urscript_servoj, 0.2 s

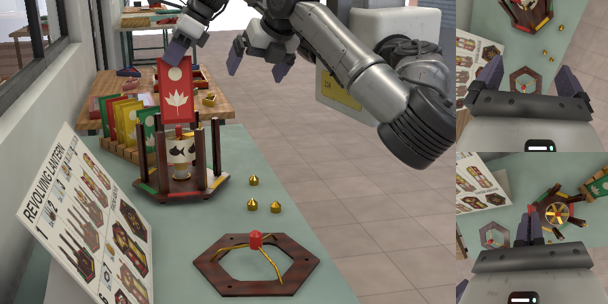R joints 130 11 -110 97 -86 76 93, 537 10 355, 55 -10 -83, -17 -98 0, 3. L joints 80 57 -44 128 -74 87 -19, 402 194 350, 23 -54 -81, -97 -4 -24, 94. Torso joints 225. Base. Camera 768 1149 548, -28 -90 -35, -95 31 -3
servoj([2.2695, 0.1882, -1.9250, 1.6961, -1.5010, 1.3261, 1.6216]) # right
rq_move(247) # right
servoj([1.3884, 0.9953, -0.7605, 2.2282, -1.2873, 1.5229, -0.3277]) # left
rq_move(0) # left
set_torso([0.225])
set_base([0.000, 0.000, 0.0000])

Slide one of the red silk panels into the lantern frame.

servoj([2.2638, 0.1878, -1.9294, 1.7029, -1.5087, 1.3210, 1.6305]) # right
rq_move(255) # right
set_base([0.000, 0.000, -0.0001])
